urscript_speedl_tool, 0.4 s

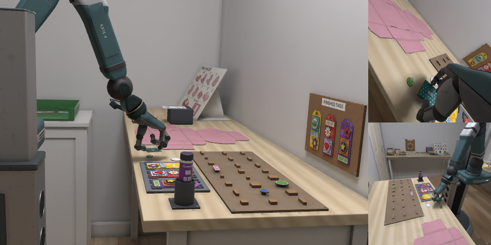R -89 320 1281, 0 100 0, 89 0 46, 26, tips 17 19 106, 16 75 108, 6 45 67. Base. Camera 343, 1 17 99, 100 -4 0

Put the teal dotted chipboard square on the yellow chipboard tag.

speedl(in_tool([-0.207, 0.023, -0.015, 0.00, 0.00, 0.45]), a=5)
rq_move(198)
set_thumb([0.000, 0.000, 0.000])
set_index([0.000, 0.000, 0.000])
set_middle([0.000, 0.000, 0.000])
set_base([0.000, 0.000, 0.000])
